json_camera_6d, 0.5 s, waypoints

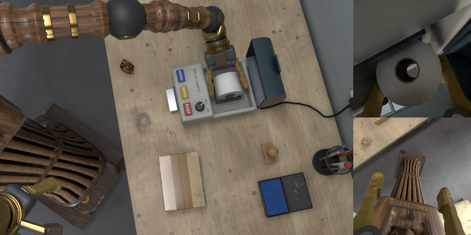R -266 174 629, -1 20 98, -56 81 -17, 100. L 155 -89 1016, 28 88 39, 96 -22 -19, 87. Camera 1948, 0 -20 -98
{"right": {"position": [-0.266, 0.174, 0.629], "rotation": [0.831, 0.546, -0.107, -0.557, 0.813, -0.171], "gripper": 0.100}, "left": {"position": [0.155, -0.089, 1.016], "rotation": [0.081, -0.423, 0.902, 0.955, -0.225, -0.191], "gripper": 0.087}}

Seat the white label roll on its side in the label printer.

{"right": {"position": [-0.266, 0.174, 0.629], "rotation": [0.831, 0.546, -0.108, -0.557, 0.813, -0.171], "gripper": 0.100}, "left": {"position": [0.156, -0.087, 1.027], "rotation": [0.080, -0.424, 0.902, 0.955, -0.228, -0.192], "gripper": 0.078}}
